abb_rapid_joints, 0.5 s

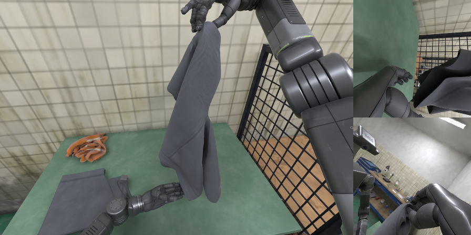R joints 108 18 -48 27 144 -115 -57, 463 -132 1470, -27 59 -76, -32 69 64, 0, tips 23 47 121, 20 62 125, 6 43 123, -12 49 122, -27 88 110. L joints 19 21 -45 83 122 -41 32, 392 -68 949, -30 -89 34, -71 45 54, 91, tips 15 6 124, 21 -100 126, 4 -100 125, -12 -100 122, -28 -99 105. Torso joints 393. Base. Head -9 34. Camera 80 -14 1503, 82 -12 -57, -15 -99 0
T_ROB_R: MoveAbsJ [108.4,18.0,-48.4,26.7,144.2,-114.7,-56.5], vmax, fine, tool0;
T_ROB_R: g_MoveTo 0.0;
T_ROB_R: Set_thumb [22.6,47.3,120.7];
T_ROB_R: Set_index [19.6,62.2,124.9];
T_ROB_R: Set_middle [5.6,42.8,123.4];
T_ROB_R: Set_ring [-12.1,48.9,121.9];
T_ROB_R: Set_little [-27.4,88.2,109.5];
T_ROB_L: MoveAbsJ [19.1,21.0,-45.2,82.6,121.5,-41.3,32.3], vmax, fine, tool0;
T_ROB_L: g_MoveTo 90.9;
T_ROB_L: Set_thumb [15.1,6.1,124.0];
T_ROB_L: Set_index [21.1,-99.9,125.5];
T_ROB_L: Set_middle [4.0,-99.8,125.2];
T_ROB_L: Set_ring [-12.5,-99.8,121.7];
T_ROB_L: Set_little [-27.5,-99.3,104.6];
Set_torso [392.8];
Set_base [0.0,0.0,0.0];
Set_head [-8.5,34.4];

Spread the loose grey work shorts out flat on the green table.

T_ROB_R: MoveAbsJ [108.4,18.1,-48.4,26.9,144.3,-114.7,-56.4], vmax, fine, tool0;
T_ROB_R: Set_thumb [20.1,73.0,104.9];
T_ROB_R: Set_index [19.7,43.8,117.5];
T_ROB_R: Set_middle [4.8,36.4,119.7];
T_ROB_R: Set_ring [-12.1,48.9,122.0];
T_ROB_R: Set_little [-27.7,87.7,110.0];
T_ROB_L: MoveAbsJ [20.3,19.4,-48.8,84.0,120.3,-36.8,33.8], vmax, fine, tool0;
T_ROB_L: g_MoveTo 92.0;
T_ROB_L: Set_thumb [15.1,6.6,124.0];
T_ROB_L: Set_index [21.0,-99.9,125.6];
T_ROB_L: Set_middle [4.1,-100.6,125.1];
T_ROB_L: Set_ring [-12.4,-100.4,121.6];
T_ROB_L: Set_little [-27.5,-100.1,104.2];
Set_base [0.0,0.2,0.0];
